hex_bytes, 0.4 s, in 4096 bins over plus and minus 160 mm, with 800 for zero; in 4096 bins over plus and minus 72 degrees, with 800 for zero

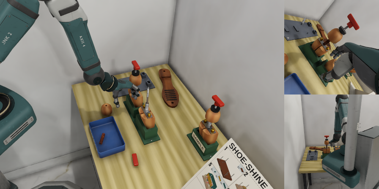R -43 755 745, 14 99 -5, 79 -8 61, 70, tips 15 4 125, 22 89 125, 4 90 125. Base. Camera 1687, 3 69 72, 100 -4 0

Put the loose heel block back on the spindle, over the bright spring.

C2268AA2984389D796444800800800800800800800800800800800800
